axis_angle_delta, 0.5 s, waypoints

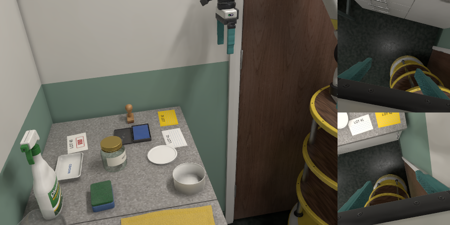R 615 -205 303, 0 0 -100, 0 -100 0, 110. L 456 349 278, 0 0 -100, 0 -100 0, 110. Camera 993 947 707, -10 -86 -50, -99 16 -7

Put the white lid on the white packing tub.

right position: 0.0 0.0 0.0
left position: 3.0 -2.2 -1.1; rotation: -0.15 -0.94 -0.30 3.2
